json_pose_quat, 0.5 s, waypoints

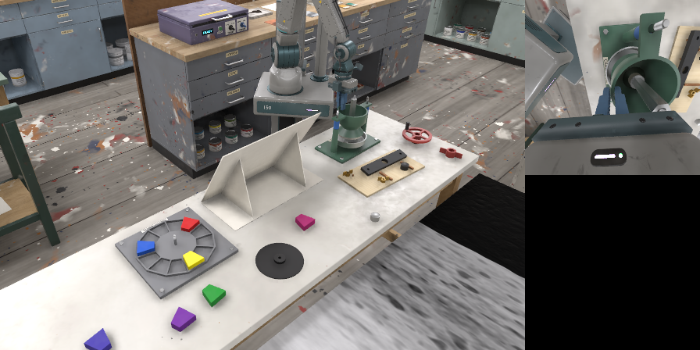R 270 247 162, 5 4 -100, 64 77 6, 8. Base. Camera 1891 158 952, -81 -12 -58, -14 99 0
{"arm": {"position": [0.270, 0.247, 0.162], "rotation": [0.015, 0.340, 0.940, 0.027], "gripper": 0.008}, "base": [0.000, 0.000, 0.000]}

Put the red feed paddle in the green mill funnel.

{"arm": {"position": [0.270, 0.248, 0.168], "rotation": [0.017, 0.340, 0.940, 0.024], "gripper": 0.026}}
